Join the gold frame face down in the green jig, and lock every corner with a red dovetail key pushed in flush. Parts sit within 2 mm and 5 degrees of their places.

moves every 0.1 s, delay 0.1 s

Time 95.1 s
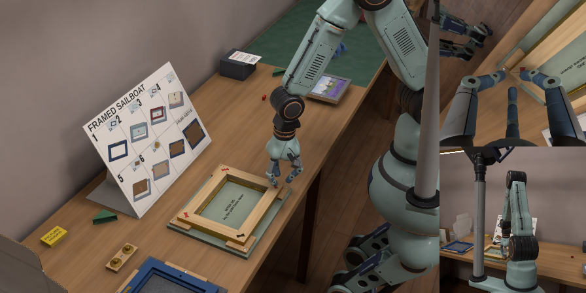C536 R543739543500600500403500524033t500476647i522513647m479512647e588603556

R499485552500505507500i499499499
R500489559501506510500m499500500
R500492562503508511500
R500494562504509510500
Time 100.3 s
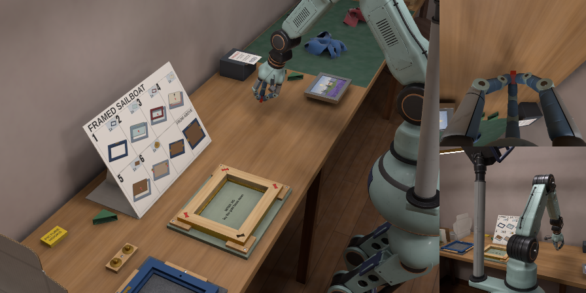C536 R536732643475595521418468548006t500490646i510506646m491505646e594608592

R490494439501478497500t500504498i496496498m503498499
R490495438501478497500
R489495437501477497500t500505498m504498498
R489496437501476497500
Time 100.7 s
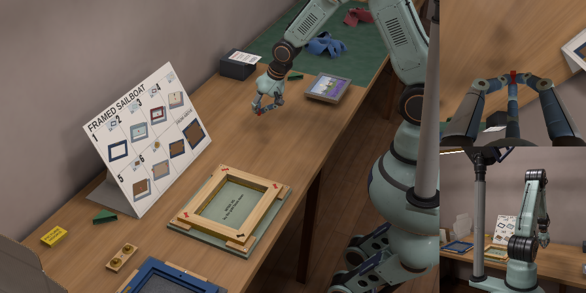C536 R531729616472595516406470518005t500490646i510506646m491505646e596602580

R489497437501476498500i495496497
R489498436501476498500
R489498436502476499500
R489499436502475499500
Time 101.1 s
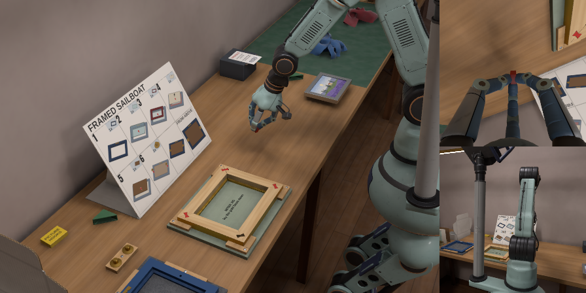C536 R527728589471595509405473483005t500490646i510506646m491506646e597600571

R490499436502475499500
R490500438501476500500
R489501437501477500500
R489502436502477500500
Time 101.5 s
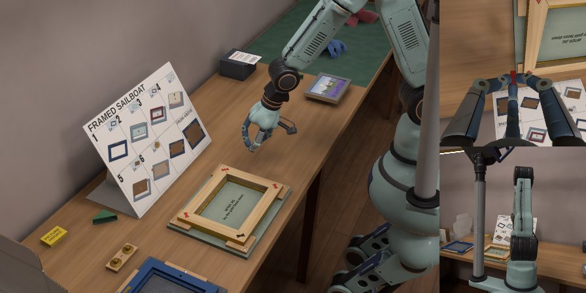C536 R522727561469595502418475449005t500490646i510506646m491506646e595599563

R489502436502477501500
R490503438501478501500
R490504437502479501500
R489505437505480497500
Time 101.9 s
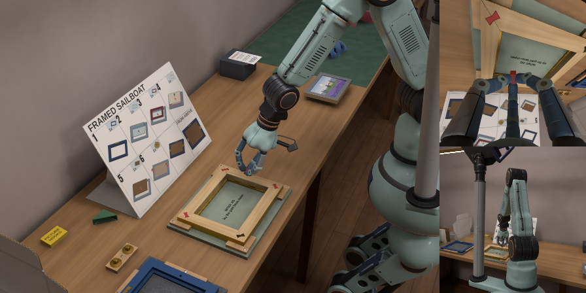C536 R518728534469595495440476424005t500490646i510506646m491506646e591602554

R488506436509482493500
R488508437513484490500t500503499i497496498m501498500
R489510438514485489500
R492514448511488491500t500504498
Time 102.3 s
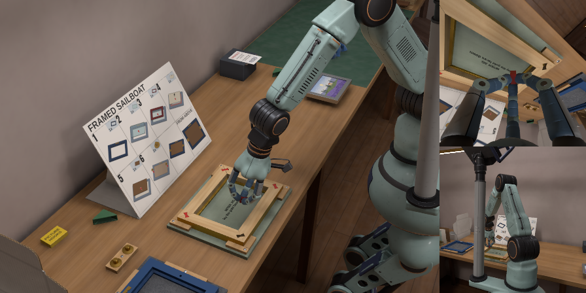C536 R513730507479598501462492408005t500490647i510506646m491505646e581610539

R494518459507491494500
R496516478503495498500
R499511493
R500506500
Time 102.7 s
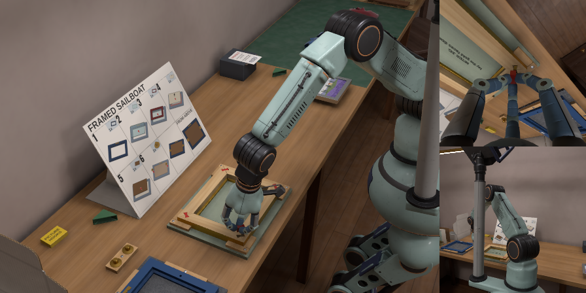C536 R511737489488599511475507404006t500490647i510506646m491505647e573623525

R500502501
R500500501500500500500
hold
hold
R500501501501501502500
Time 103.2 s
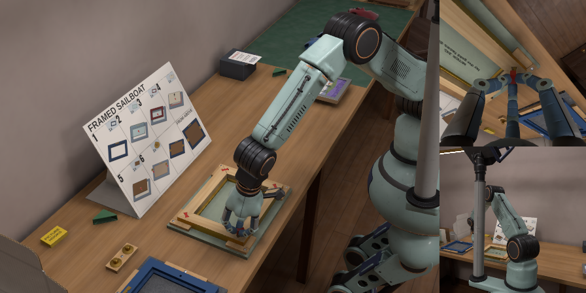C536 R511738489488599510475507403006t500490647i510506646m491505647e573623525

R500503501501502503500
R500504501
R501505501500501501500
hold
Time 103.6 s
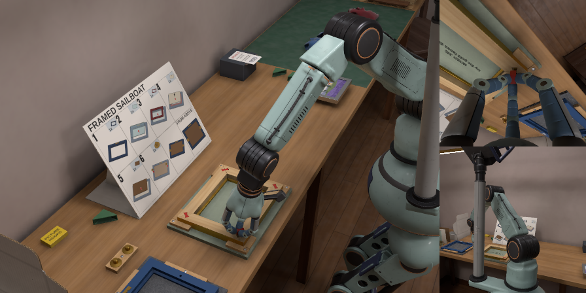C536 R511739490485598512473507404006t500490647i510506646m491505647e573623524

R501502500
R502501498
R503501498
R501501499497500496500
